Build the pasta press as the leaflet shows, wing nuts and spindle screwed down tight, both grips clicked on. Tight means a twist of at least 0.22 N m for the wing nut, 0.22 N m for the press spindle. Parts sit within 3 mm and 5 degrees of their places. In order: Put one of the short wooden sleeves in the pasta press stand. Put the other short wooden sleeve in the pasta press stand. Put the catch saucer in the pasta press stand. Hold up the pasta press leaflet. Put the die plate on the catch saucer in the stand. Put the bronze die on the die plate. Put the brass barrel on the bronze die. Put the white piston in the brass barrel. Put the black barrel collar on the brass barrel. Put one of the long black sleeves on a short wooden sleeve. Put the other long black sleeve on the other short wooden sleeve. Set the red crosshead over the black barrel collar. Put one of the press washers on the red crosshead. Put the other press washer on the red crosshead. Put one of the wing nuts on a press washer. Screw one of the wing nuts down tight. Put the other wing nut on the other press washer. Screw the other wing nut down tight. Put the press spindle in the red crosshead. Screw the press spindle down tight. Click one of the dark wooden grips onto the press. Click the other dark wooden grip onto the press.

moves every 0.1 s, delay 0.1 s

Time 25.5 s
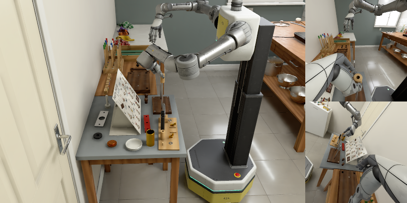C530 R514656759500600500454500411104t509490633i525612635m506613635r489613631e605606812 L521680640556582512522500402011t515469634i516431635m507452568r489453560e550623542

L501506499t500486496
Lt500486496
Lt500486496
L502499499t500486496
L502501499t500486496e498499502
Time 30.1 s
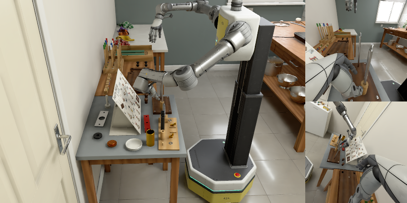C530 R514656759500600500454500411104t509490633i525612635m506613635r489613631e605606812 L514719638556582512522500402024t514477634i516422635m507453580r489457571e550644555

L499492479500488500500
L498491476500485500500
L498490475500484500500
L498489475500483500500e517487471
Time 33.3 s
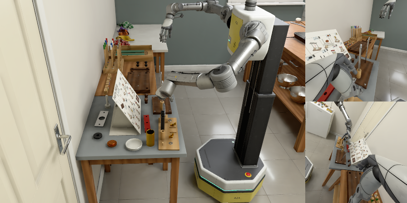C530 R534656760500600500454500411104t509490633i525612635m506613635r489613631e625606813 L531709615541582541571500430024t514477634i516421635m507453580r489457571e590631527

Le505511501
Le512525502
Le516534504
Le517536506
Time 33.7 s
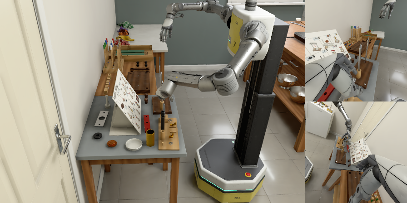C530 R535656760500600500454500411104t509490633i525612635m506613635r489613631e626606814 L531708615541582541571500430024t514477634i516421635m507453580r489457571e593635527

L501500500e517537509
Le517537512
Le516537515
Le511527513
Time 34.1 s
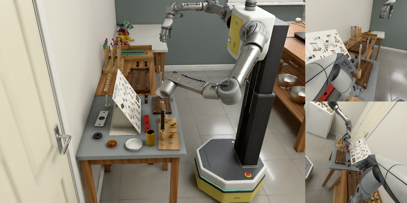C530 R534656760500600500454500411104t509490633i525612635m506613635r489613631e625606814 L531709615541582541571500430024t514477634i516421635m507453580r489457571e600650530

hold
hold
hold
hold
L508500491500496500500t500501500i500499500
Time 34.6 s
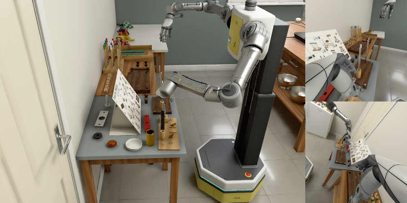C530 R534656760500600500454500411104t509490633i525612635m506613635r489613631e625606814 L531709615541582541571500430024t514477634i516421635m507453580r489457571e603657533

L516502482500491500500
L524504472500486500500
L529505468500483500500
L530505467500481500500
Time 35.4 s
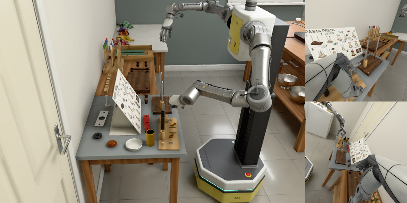C530 R534656759500600500454500411104t509490633i525612635m506613635r489613631e625606813 L547712596522582553593500463025t514478634i516421635m507453580r489457571e635653518

L515507467500480500500
L506507466500480500500
L497508467500480500500
L488508469500480500500
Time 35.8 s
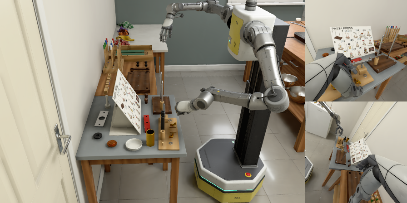C530 R535656759500600500454500411104t509490633i525612635m506613635r489613631e625606813 L552714583506582557600500490025t514478634i516421635m507453580r489457571e654654518

L480507473500480500500
L474506477499479500500
L470506480499479500500
L468506481499479501500
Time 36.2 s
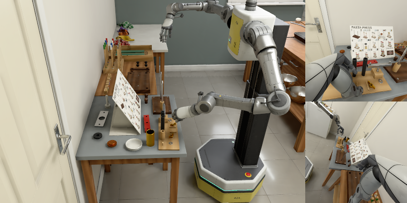C530 R534656759500600500454500411104t509490633i525612635m506613635r489613631e625607813 L544717571490582557598499519025t514478634i516421635m507453580r489457571e660665526

L466506481499480501500
L464506481500481500500
L464507482500483500500
L473512486499489500500
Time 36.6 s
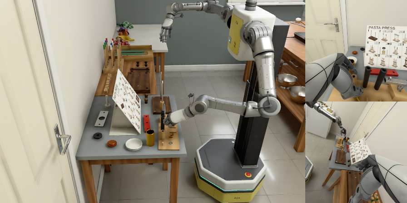C530 R534656760500600500454500411104t509490633i525612635m506613635r489613631e625606813 L530719563474582552589500545025t514478634i516421635m507453580r489457571e654679540

L484515492499495500500
L493511497
hold
hold
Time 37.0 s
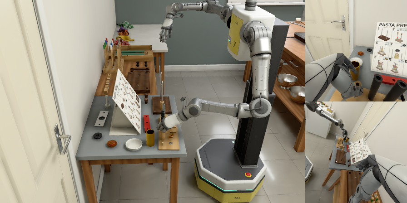C530 R534656760500600500454500411104t509490633i525612635m506613635r489613631e625606813 L522724559470582549584500554025t514478634i516420635m507453580r489457571e647683545

hold
hold
hold
L501507499
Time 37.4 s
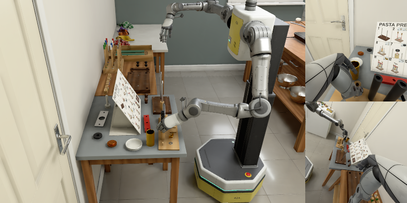C530 R534656760500600500454500411104t509490633i525612635m506613635r489613631e625606813 L521724559469582548584500554025t514478634i516420635m507453580r489457571e647683546

L501514499
L502518500
L501518500
L501515500
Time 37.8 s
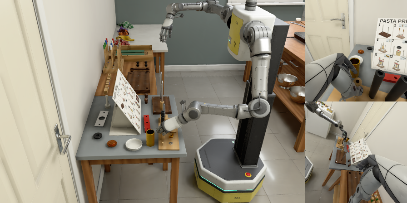C530 R534656760500600500454500411104t509490633i525612635m506613635r489613631e625606813 L522730559469582548584500554025t514478634i516420635m507453580r489457571e647684547

L501511500
L501506500
hold
hold
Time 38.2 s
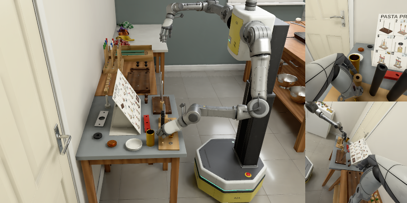C530 R534656760500600500454500411104t509490633i525612635m506613635r489613631e625606813 L521734559469582548584500554025t514478634i516420635m507453580r489457571e647686549

hold
Lt501497500i500503500
Lt501495500i500504500
Li500504500
Lt501496500i500504500
Lt501497500i500504500
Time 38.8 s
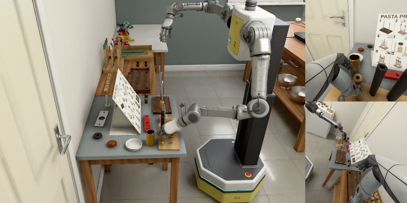C530 R534656760500600500454500411104t509490633i525612635m506613635r489613631e625606813 L521734559469582548584500554019t515474634i517424635m507453580r489457571e647686549

Lt501497500i500504500
Lt501497500i500504500
Lt501497500i500504500
Lt501497500i500504500
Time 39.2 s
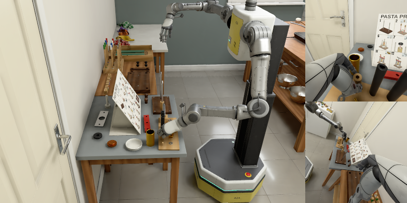C530 R534656760500600500454500411104t509490633i525612635m506613635r489613631e625606813 L521734559469582548584500554014t515471634i517428635m507453580r489457571e647686549

Li500503499
Lt501492498i501508498m500500498r500500498
Lt501487496i502512496m500500496r500500497
L501496499t501486496i502513496r500500497
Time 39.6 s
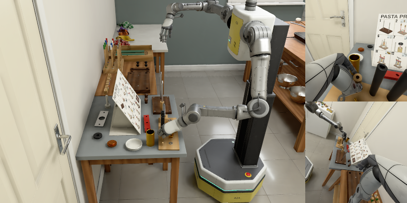C530 R534656760500600500454500411104t509490633i525612635m506613635r489613631e625606813 L521734559469582548584500554012t515470634i517430635m507453579r489456570e647686549

L501490499t501486496i502514496m500500497r500500497
L501481499t501486497m500500497r500500497
L501472500t500491498i500509498m500500497r500500497
L501462500500501500500t500495499i500505499m500500497r500500497
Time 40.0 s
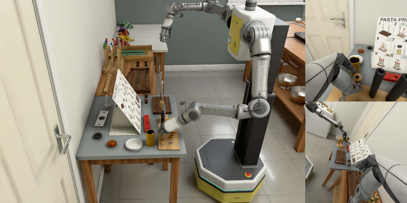C530 R534656760500600500454500411104t509490633i525612635m506613635r489613631e625606813 L522729559469582548584500554011t515469634i517430635m507453574r489456566e647685548

L500451499500504500500t500494499i500506499m500500497r500499497
L500444499500506500500t500492498i501508498m500500497r500499497
L500441499501507500500t500490498i501510498m500500497
L501441500501507500500t501489497i502511497m500499497r500499498
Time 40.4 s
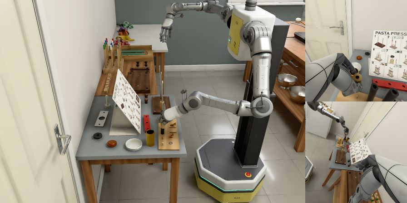C530 R534656760500600500454500411104t509490633i525612635m506613635r489613631e625606813 L521709559472582549587500549012t515469634i516430635m507453571r489455563e646679540

L500439500500507500500t501487497i502512497
L500441505500508500500t501486496i502514496r500499499
L500443514500508500500t501486496r500499499
L500451527501509500500t501486496
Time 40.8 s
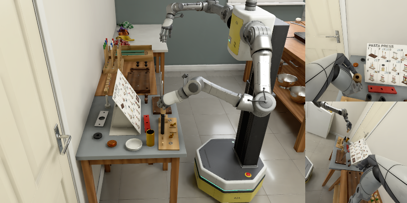C530 R534656759500600500454500411104t509490633i525612635m506613635r489613631e625606813 L521685561477582552591500540012t515469634i516430635m507452568r489454561e642667528

L500462540501509500500t500487496
L499475549500509500500t500487496
L499487555500508500500t500487497
L500495558500508500500t500487497
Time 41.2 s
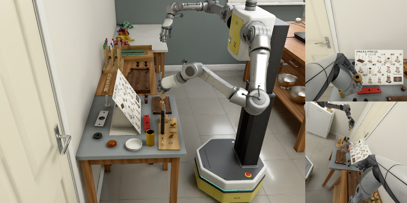C530 R534656759500600500454500411104t509490633i525612635m506613635r489613631e625606813 L521671578483582554596500529012t515469634i516430635m507452568r489454560e633662525

L500498558501509500500t500487497
L500499558501509500500t500486496
L500499558500509500500t500486496
L501499558500509500500t500486496
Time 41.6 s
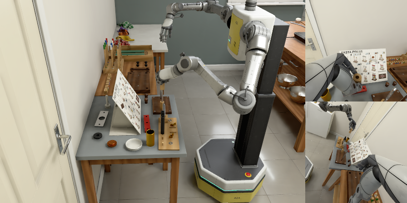C530 R534656760500600500454500411104t509490633i525612635m506613635r489613631e625606813 L521671602490582556598500517012t515469634i516430635m507452568r489454560e621667533

L500499558501509500500t500487496
L500499558501508500500t500487496
L500499558500508500500t500489497i502511497m500499499
L500499557500508500500t500490498i502510497
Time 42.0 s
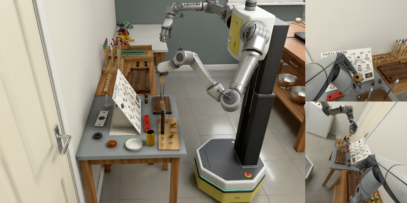C530 R534656760500600500454500411104t509490633i525612635m506613635r489613631e625606813 L520671627497582557600500506012t515469634i516430635m507452568r489454560e608671545

L500499557501508500500t500489497i502511497
L501499557501507500500t500487497i502513496e472502535
L501499557500507501500t500486496
L500498556500506501500t500486496
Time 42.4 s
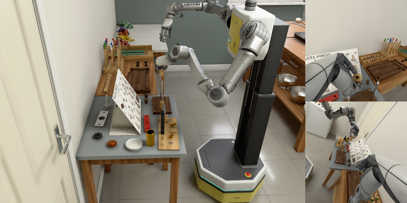C530 R534656760500600500454500411104t509490633i525612635m506613635r489613631e625606813 L520671651503582557600500495012t515469634i517431635m507451567r489454560e595673559

L500498554501506500500t500486496
L501502544501504500500t500486496
L501508528t500486496
L501509513t500486496
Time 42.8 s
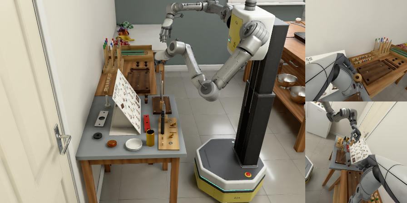C530 R534656760500600500454500411104t509490633i525612635m506613635r489613631e625606814 L520672672508582557599500487012t515469634i517431635m507451567r489454560e586673574

L502505503t499491498i501509498
Lt499495499i500505499m500501501
L501499499t499494499m500501502r500500501
Lt499494499
